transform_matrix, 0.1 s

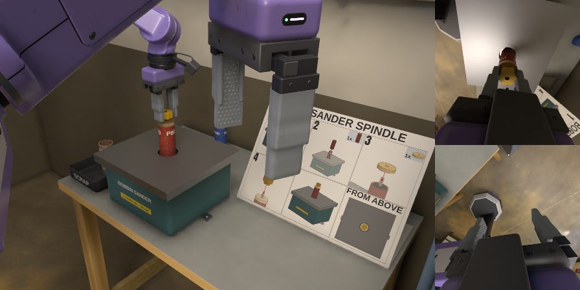R 405 -426 476, 0 0 -100, 0 -100 0, 94. L 483 164 259, 0 0 -100, 90 43 0, 34. Base. Camera 254 -694 624, 35 82 -46, 92 -39 1
right matrix: 1.000 0.000 0.000 0.405 0.000 -1.000 0.001 -0.426 0.000 -0.001 -1.000 0.476; gripper: 0.094
left matrix: -0.430 0.903 0.003 0.483 0.903 0.430 -0.001 0.164 -0.002 0.002 -1.000 0.259; gripper: 0.034
base: 0.000 0.000 0.000

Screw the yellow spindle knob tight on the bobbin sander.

right matrix: 1.000 0.000 0.000 0.405 0.000 -1.000 0.000 -0.425 0.000 0.000 -1.000 0.476
left matrix: -0.436 0.900 0.001 0.483 0.900 0.436 0.000 0.165 -0.001 0.001 -1.000 0.259; gripper: 0.000
